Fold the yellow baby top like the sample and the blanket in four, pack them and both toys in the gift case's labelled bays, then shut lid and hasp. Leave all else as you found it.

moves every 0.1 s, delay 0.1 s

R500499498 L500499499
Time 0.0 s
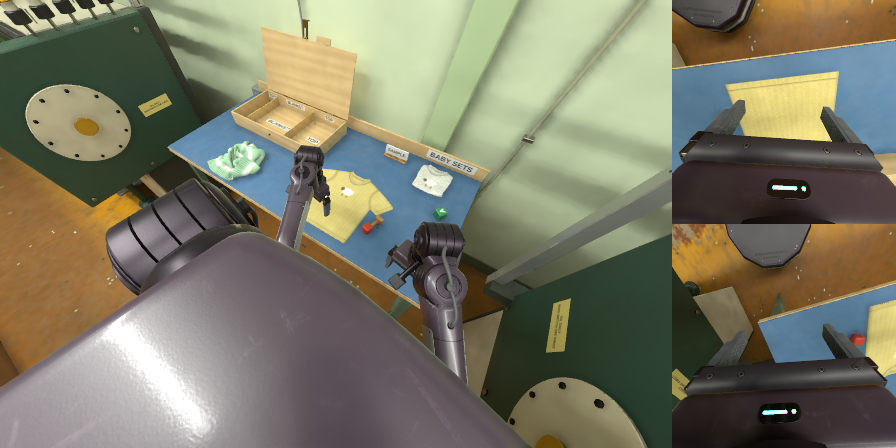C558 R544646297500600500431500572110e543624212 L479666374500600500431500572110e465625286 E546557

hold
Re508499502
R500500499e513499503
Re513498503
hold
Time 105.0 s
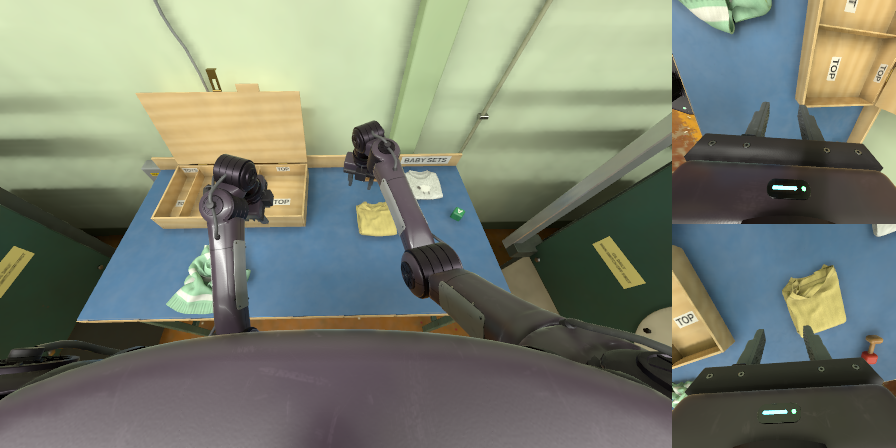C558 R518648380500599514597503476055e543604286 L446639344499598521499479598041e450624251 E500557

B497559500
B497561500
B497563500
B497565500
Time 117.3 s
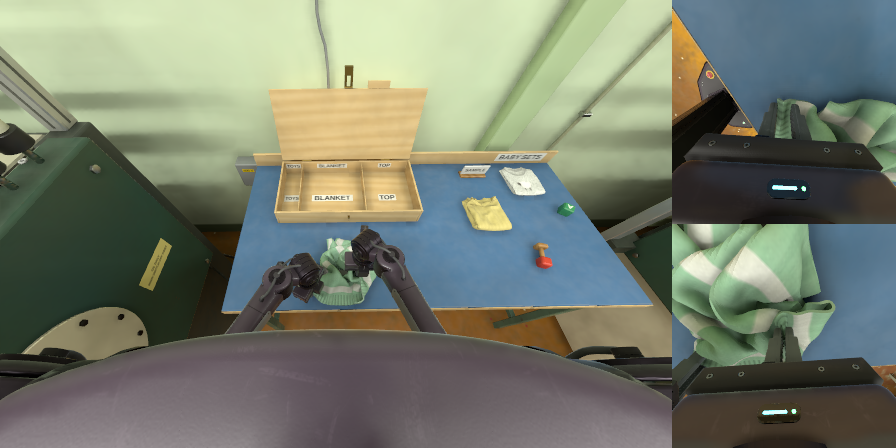C558 R519691318500600500600500501004e556626237 L478697304500600501545499590014e433625228 E500557

L501503500500500500495
L501503501
L501502501500500500497
L501502501
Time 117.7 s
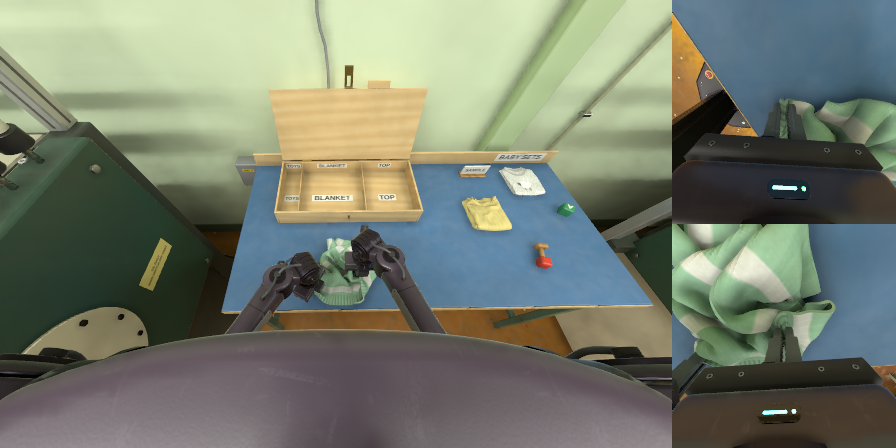C558 R519691318500600500600500501004e556626237 L478697304501600501545499589005e433626229 E500557

L501502501
L501502501
L501503501
L501502501
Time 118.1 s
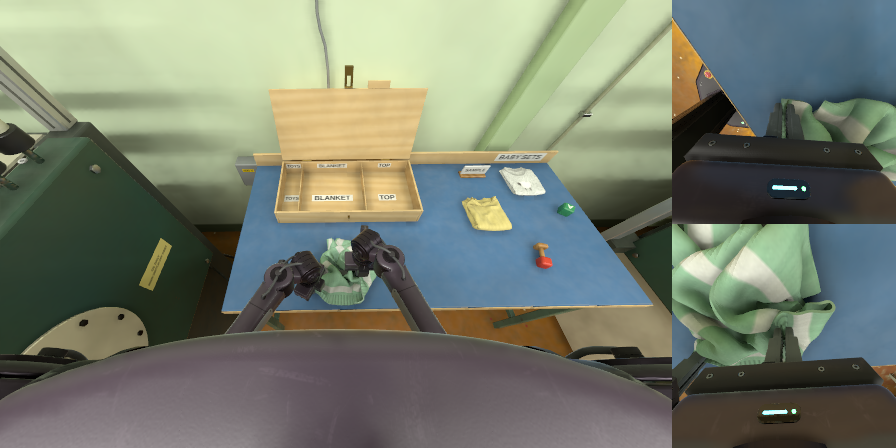C558 R519691318500600500600500501004e556626237 L478697305501600501545499589005e434626230 E500557

L501502500500500500490
hold
hold
hold
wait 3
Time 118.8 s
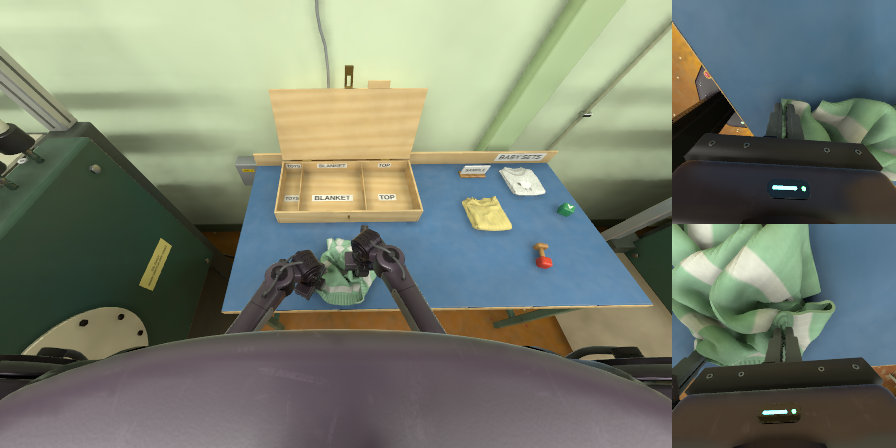C558 R519691317500600500600500501004e556626237 L479697305501600501545499590005e434626230 E500557

hold
hold
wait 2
R502494500500503501500 L499496500500499500500
R503489501501507501500 L498490501500498500500
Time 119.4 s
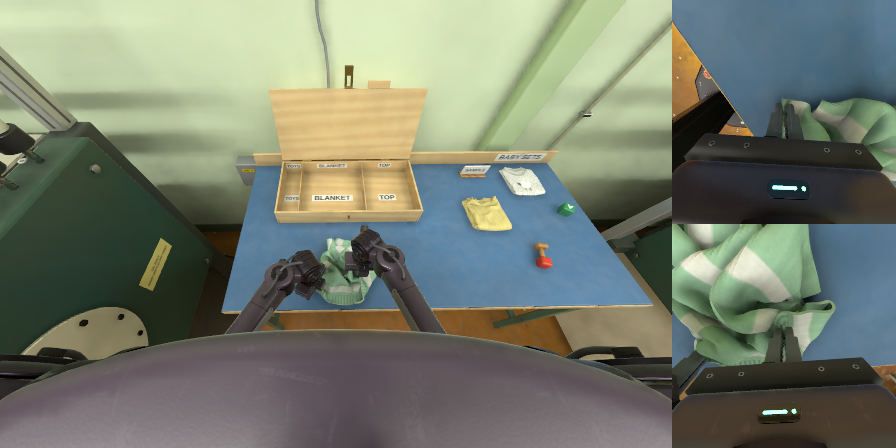C558 R519691317500600500600500501004e555626236 L479697305501600501544499590004e434626230 E500557

R503486501502509501500 L498485502501497500500
R504484501501510501500 L497481502502497500500
R505483501501511501500 L497480502502497500500
R505482502502512501500 L497479503502496500500
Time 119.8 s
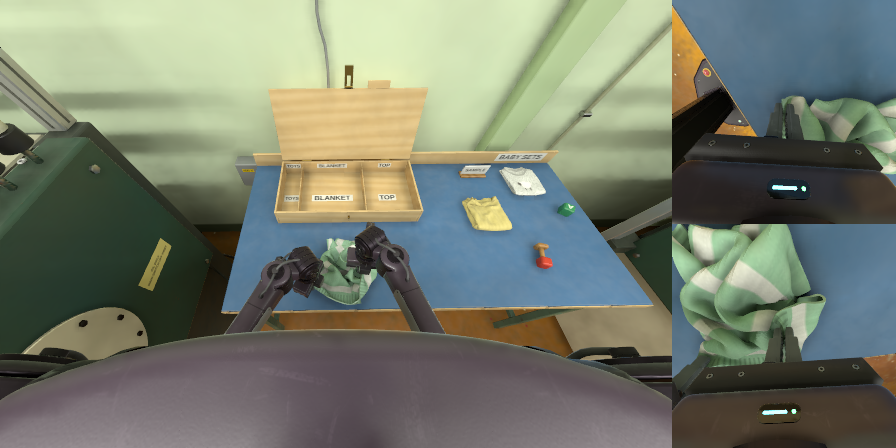C558 R521684318498600501599502487004e554626234 L477690306501600503541497591004e435626227 E500557

R505481502502513502500 L497478504502496500500
R506479503502514502500 L496476505502496500500
R506478504502515502500 L495476505502496500500
R506478504502516502500 L495475506502495499500
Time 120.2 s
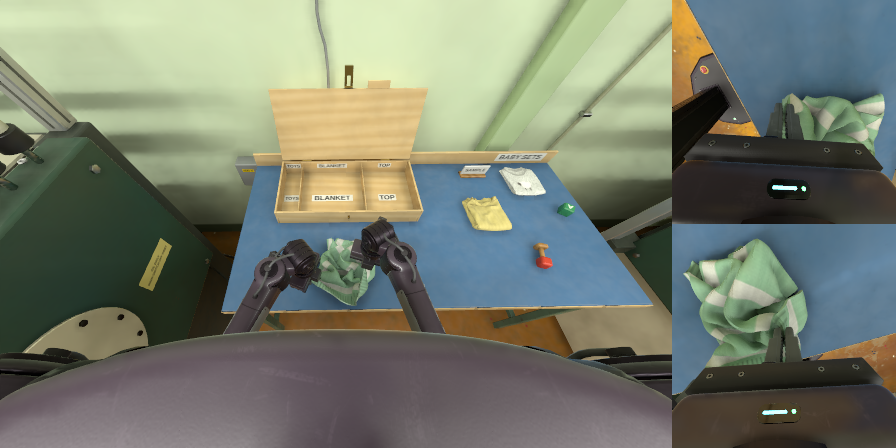C558 R523676320496600505594506467004e552626231 L476680309501600506535494593004e438625225 E500557

R506478504502516502500 L494474507502495499500
R507477504502516502500 L494474508503495500500
R507477505502517502500 L494474509503495500500
R507477506502517502500e504501504 L493474510503495500500
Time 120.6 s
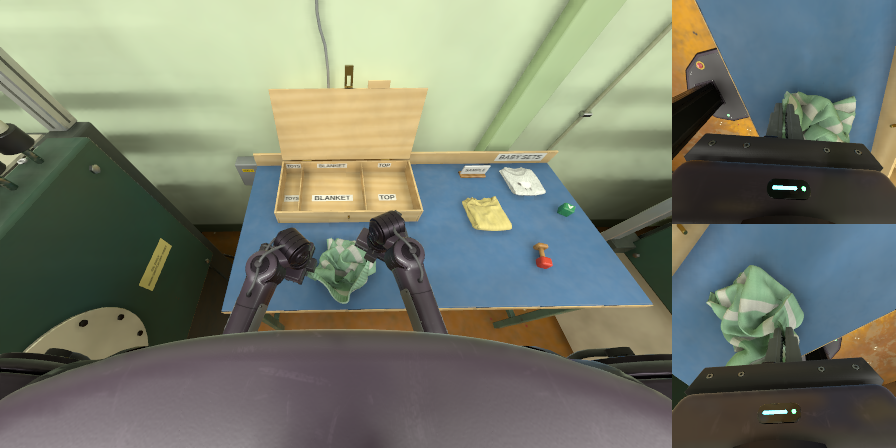C558 R526666322494599509583510445004e551626231 L473669312501599510528490595004e443626224 E500557

R507477506502517502500e505501506 L493475510503494499500
R507478506502517502500 L492475510503494499500
R508478507503518502500 L492476511503495500500
R508478507503517502500 L491476512503495500500
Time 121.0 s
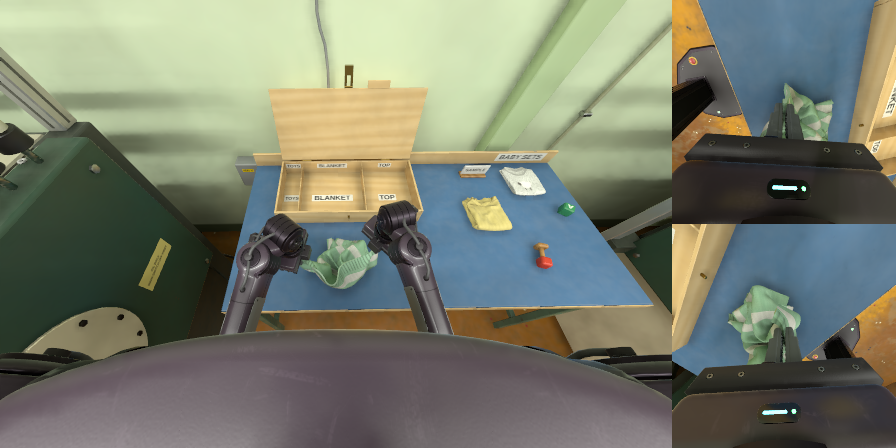C558 R529656325494599514566514426004e553626233 L470658317502599514520486597004e447626227 E500557

R507479507502517502500 L491477512503494499500
R507480507502517502500 L492478512502494499500
R507481507502516502500 L492480512502495500500
R507482507502516502500 L491481512503495500500
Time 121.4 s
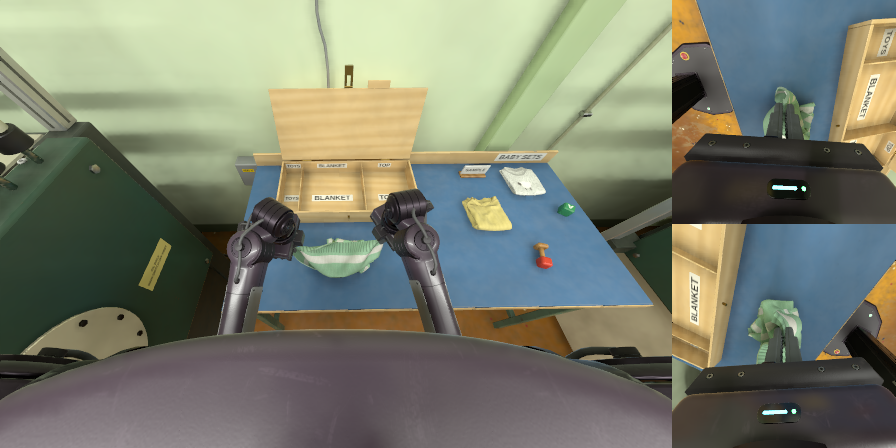C558 R532647329495598519544519412004e555626237 L466648323501598518513482598004e450626232 E500557

R507483507502515502500 L491482512503495500500
R506484506502514502500 L492483512503496499500
R506485506502513501500 L492484511503496499500
R506486506502512501500 L492486510502496500500
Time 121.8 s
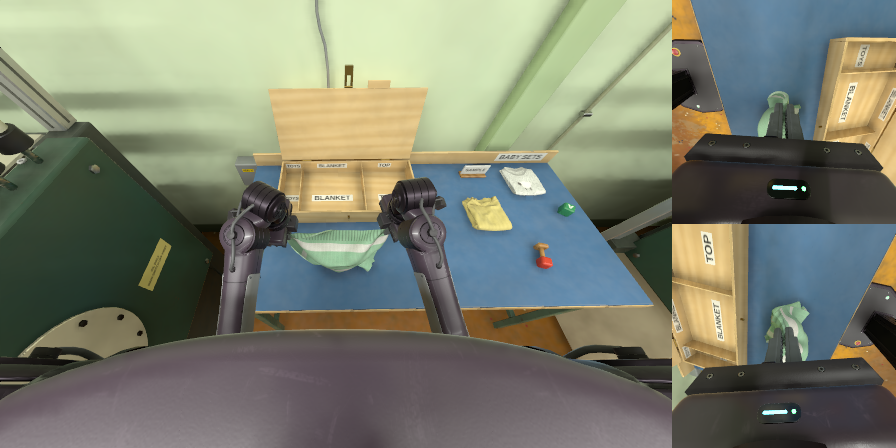C558 R535640332497597523523523405004e558626241 L462641329501598522506478597004e452626237 E500557

R505487506502512502500 L493488510502496500500
R505489505501511502500 L493489510502497500500
R504490504501509501500 L493490508502497500500
R503492503501508501500 L494491506502497499500
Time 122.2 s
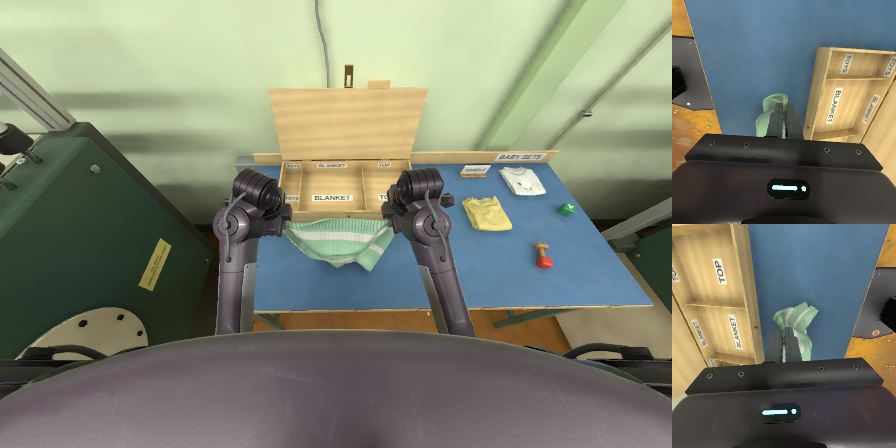C558 R538635335499597525506525403004e560625245 L459636333499597524501476597004e452625242 E500557

R502495501 L497494503
hold
R500499499
hold
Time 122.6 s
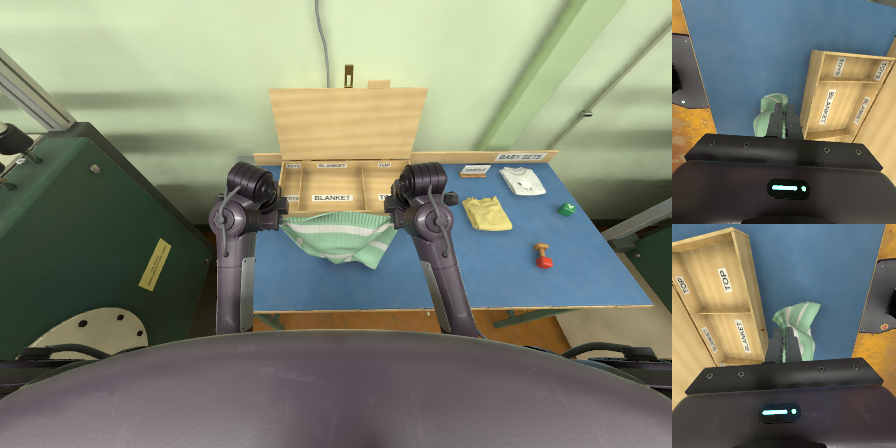C558 R538633336499597526501526403004e560625246 L458634335500597525499475597004e452625243 E500557

hold
hold
L499500499
hold
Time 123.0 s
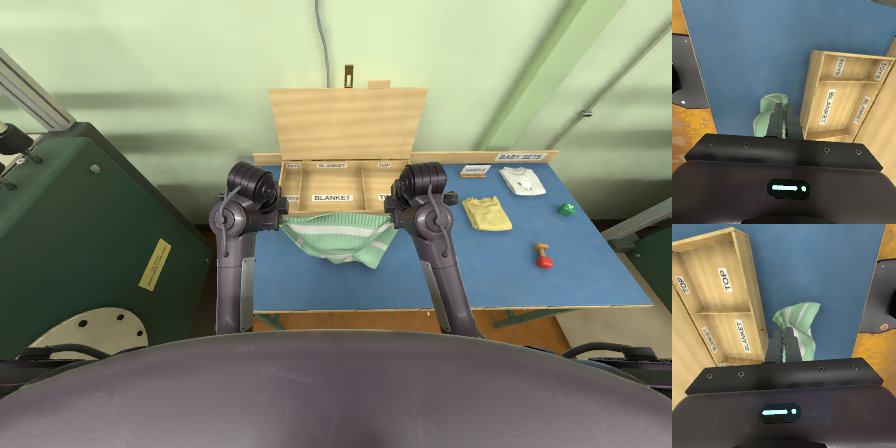C558 R538633336499597526501526403004e560625246 L458634335500597525499475597004e452625243 E500557

L499500499
hold
hold
hold
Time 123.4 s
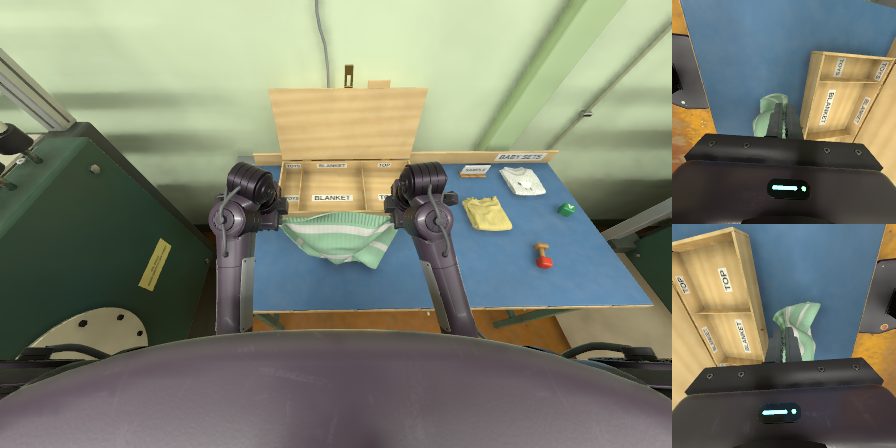C558 R538633336499597526501526403004e560625246 L458634335500597525499475597004e452625243 E500557

hold
hold
hold
hold
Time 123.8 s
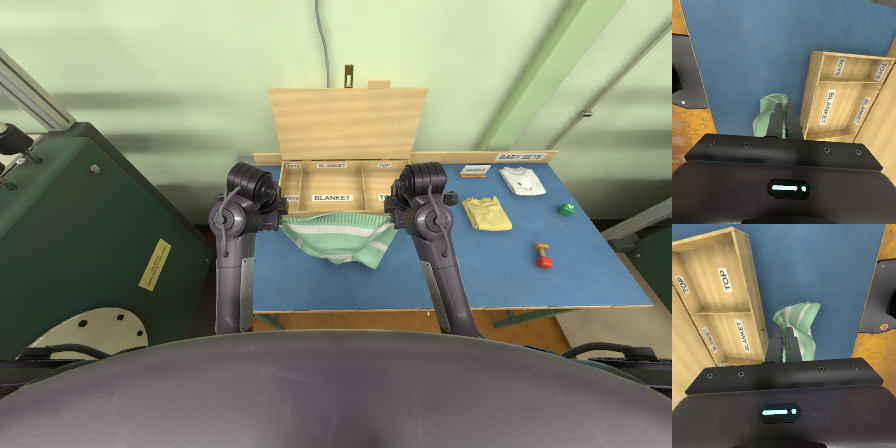C558 R538633336499597526501526403004e560625246 L458634335500597525499475597004e452625243 E500557

hold
hold
hold
hold
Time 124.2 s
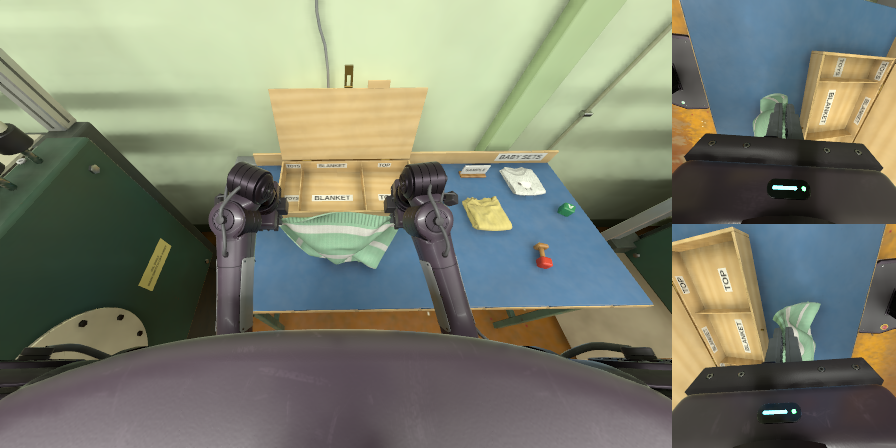C558 R538633336499597526501526403004e560625246 L458634335500597525499475597004e452625243 E500557

hold
hold
hold
hold
